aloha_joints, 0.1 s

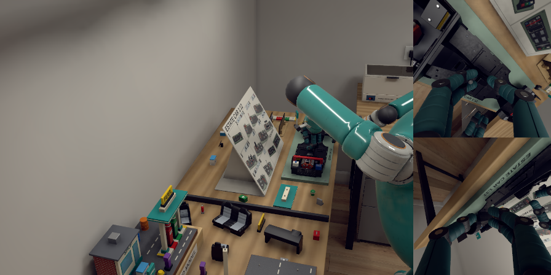R joints 57 90 -62 136 15 -47 24, 494 -257 857, 75 20 -63, 10 90 41, 20, tips 0 -19 145, 12 18 147, -12 18 147. L joints 129 21 -109 78 -75 49 59, 536 -119 872, 23 -17 -96, 90 -33 28, 16, tips 0 17 145, 12 -16 146, -12 -16 147. Torso joints 428. Base. Camera -343 1147 1688, 69 -57 -46, -66 -75 -6
[2.245, 0.368, -1.908, 1.362, -1.313, 0.857, 1.032, 0.13, 0.000, 0.017, 0.145, 0.012, -0.016, 0.146, -0.012, -0.016, 0.147, 0.987, 1.567, -1.076, 2.373, 0.261, -0.816, 0.416, 0.16, 0.000, -0.019, 0.145, 0.012, 0.018, 0.147, -0.012, 0.018, 0.147, 0.428, 0.000, 0.000, 0.000]

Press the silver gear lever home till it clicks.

[2.233, 0.372, -1.900, 1.360, -1.312, 0.854, 0.986, 0.13, 0.000, 0.017, 0.145, 0.012, -0.016, 0.146, -0.012, -0.016, 0.147, 0.987, 1.567, -1.076, 2.373, 0.261, -0.816, 0.416, 0.16, 0.000, -0.019, 0.145, 0.012, 0.018, 0.147, -0.012, 0.018, 0.147, 0.428, 0.000, 0.000, 0.000]
